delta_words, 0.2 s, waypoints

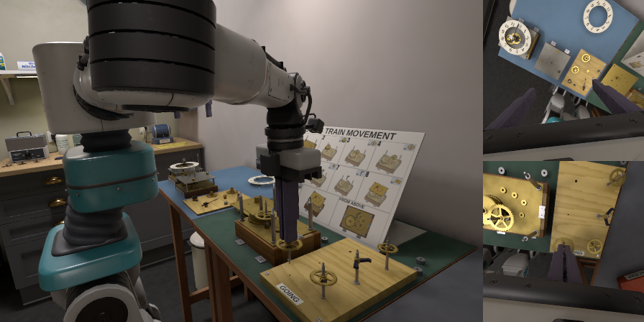R 72 251 488, 0 100 0, 49 0 -87, 3. L -185 40 1054, 0 100 0, 92 0 -40, 128. Base. Camera 357, -1 21 98, 100 7 0

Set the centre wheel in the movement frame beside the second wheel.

R right 1 up 47 away 1 tipaway 0 close 3 L right 0
